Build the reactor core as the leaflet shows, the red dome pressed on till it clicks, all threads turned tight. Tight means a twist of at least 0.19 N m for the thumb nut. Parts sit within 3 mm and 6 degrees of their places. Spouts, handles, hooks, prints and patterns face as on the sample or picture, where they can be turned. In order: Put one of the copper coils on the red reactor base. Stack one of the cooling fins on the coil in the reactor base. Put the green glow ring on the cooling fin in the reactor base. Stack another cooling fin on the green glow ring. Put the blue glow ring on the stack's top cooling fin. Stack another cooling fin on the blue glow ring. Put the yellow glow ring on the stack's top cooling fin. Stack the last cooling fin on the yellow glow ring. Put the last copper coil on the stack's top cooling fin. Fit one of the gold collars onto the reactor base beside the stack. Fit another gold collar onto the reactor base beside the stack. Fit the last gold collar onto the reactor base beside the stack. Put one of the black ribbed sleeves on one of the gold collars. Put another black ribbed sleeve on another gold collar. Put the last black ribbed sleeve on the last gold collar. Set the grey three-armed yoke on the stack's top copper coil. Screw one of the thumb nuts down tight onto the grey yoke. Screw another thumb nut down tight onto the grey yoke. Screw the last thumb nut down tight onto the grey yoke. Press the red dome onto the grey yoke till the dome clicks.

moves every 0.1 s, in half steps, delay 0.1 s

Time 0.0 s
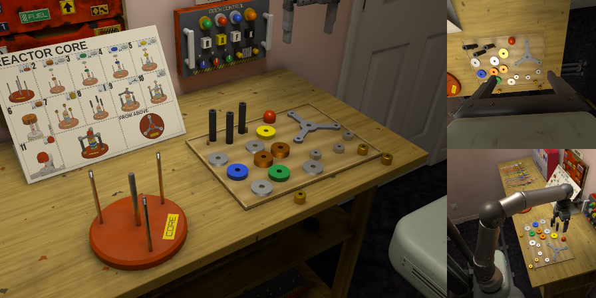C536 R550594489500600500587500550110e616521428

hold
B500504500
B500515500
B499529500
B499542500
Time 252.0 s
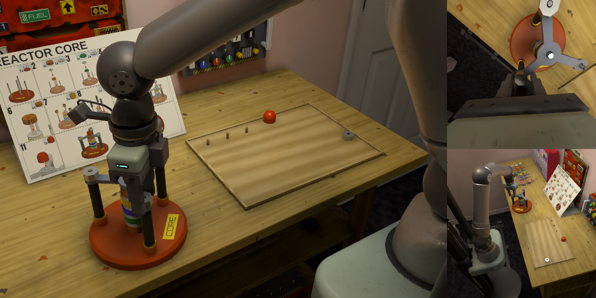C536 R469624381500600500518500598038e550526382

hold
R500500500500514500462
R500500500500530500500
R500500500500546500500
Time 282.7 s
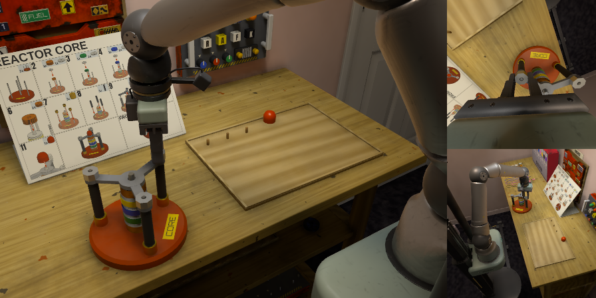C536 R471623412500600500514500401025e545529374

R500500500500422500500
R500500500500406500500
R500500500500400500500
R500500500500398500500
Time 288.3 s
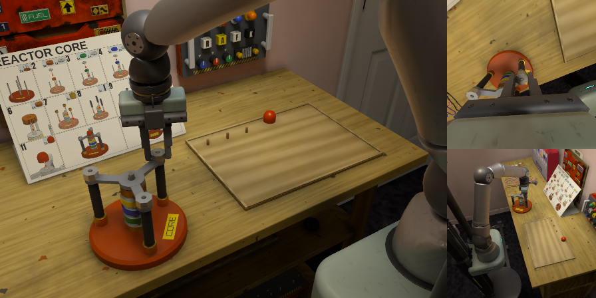C536 R471623412500600500600500497026e547527381

R500502500500602500500
R500502500500602500500e489506474
R500502500500602500500
R500502500500600500500
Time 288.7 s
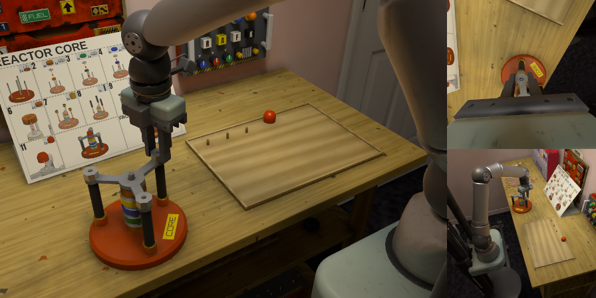C536 R471623412500600500568500427026e545528376

R500502500500590500500
R500502500500574500500
R500502500500542500500
hold
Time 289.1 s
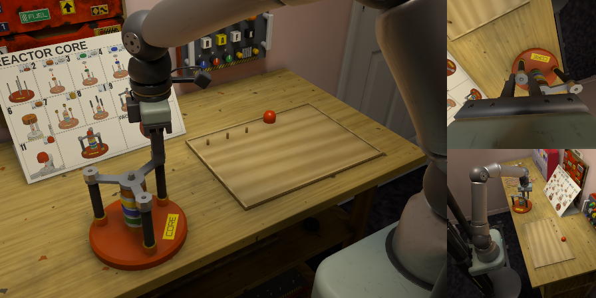C536 R471623412500600500514500401026e544529373

hold
R500502500500474500511
R500502500500444500500
R500500500500420500500
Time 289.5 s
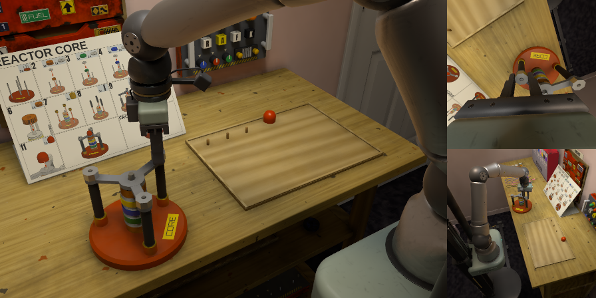C536 R471624412500600500525500403037e545528374

R500498500500404500500
R498500501500398500500
R498500501500400500500
R500498500500400500500
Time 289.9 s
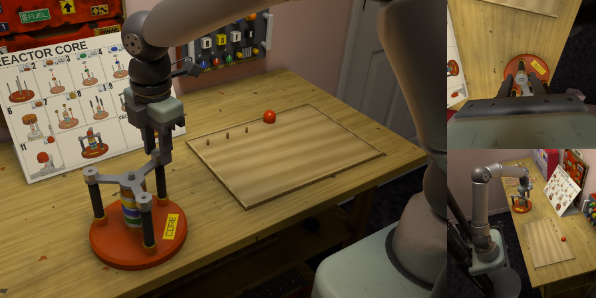C536 R471624412500600500583500444037e546527379

R502498499500398500500
R500500500500396500500
R500502500499398498500
R500500500499398498500
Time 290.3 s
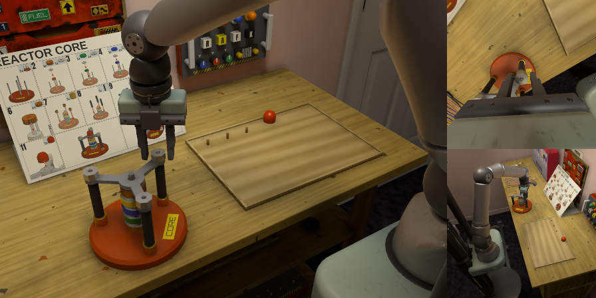C536 R471623412500600500598500519037e548527383

R500500500500398500500e504500511
R500500500500398500500
R499500498500398500500
R501500502500398500500
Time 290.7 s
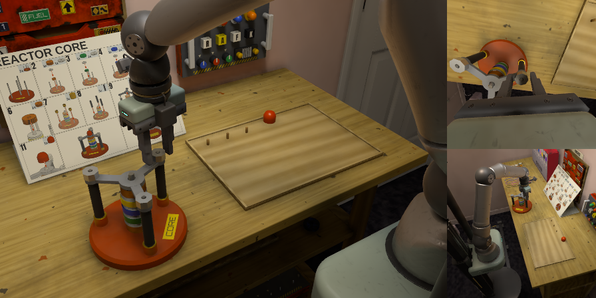C536 R471624412500600500556499583037e549527386

R501500502500398500500
R500500500500400500500
R500500500500398500500
R500500500500398500500
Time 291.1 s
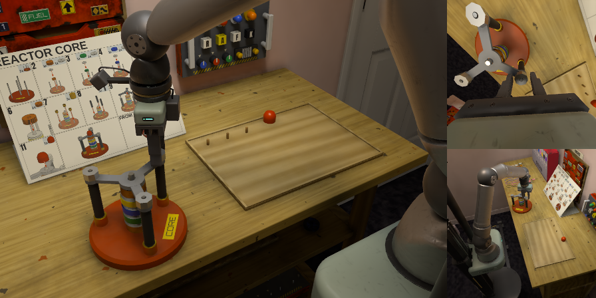C536 R471624412500600500481500598037e550527391

R500500500500398500500
R500500500500398500500
R500500500500398500500
R500500500500398500500
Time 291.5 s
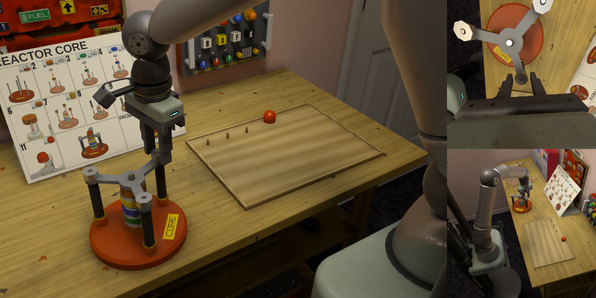C536 R471623412500600500417500556037e552527395

R500500500500398500500e502500512
R500500500500398500500
R500500500500398500500
R500500500500398500500
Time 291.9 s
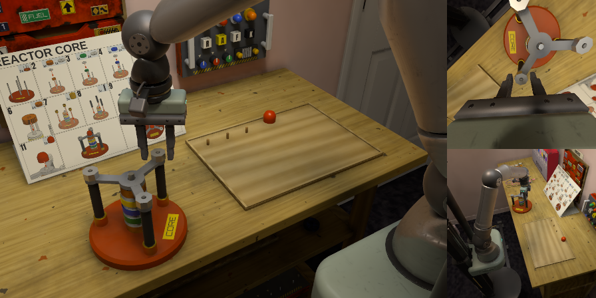C536 R471623412500600500402500481037e552527398

R500500500500400500500
R500502500500412500500
R500500500500428500500
R500500500500458500500
